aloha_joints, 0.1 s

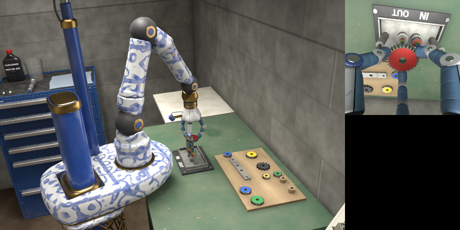R joints -16 13 -7 136 4 30 -42, 365 51 140, 0 1 -100, 67 74 1, 47, tips 0 -31 146, 28 16 146, -27 16 146. Torso joints 591. Base. Camera -353 -1115 891, 43 80 -42, 86 -50 -7
[-0.276, 0.229, -0.123, 2.379, 0.064, 0.532, -0.738, 0.33, 0.000, -0.031, 0.146, 0.028, 0.016, 0.146, -0.027, 0.016, 0.146, 0.591, 0.000, 0.000, 0.000]

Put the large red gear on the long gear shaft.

[-0.272, 0.251, -0.119, 2.384, 0.070, 0.505, -0.744, 0.23, 0.000, -0.017, 0.141, 0.009, 0.005, 0.138, -0.008, 0.004, 0.138, 0.591, 0.000, 0.000, 0.000]
